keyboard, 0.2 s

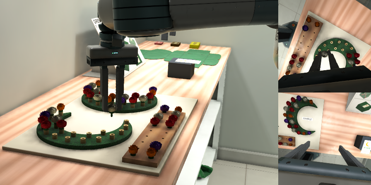R 124 215 1562, 0 100 0, 29 0 96, 128. L -61 345 1049, 1 100 0, -94 1 -34, 27. Base. Camera 1317, 1 28 96, 100 -4 0

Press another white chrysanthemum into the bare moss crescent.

L> a47 s11 x27
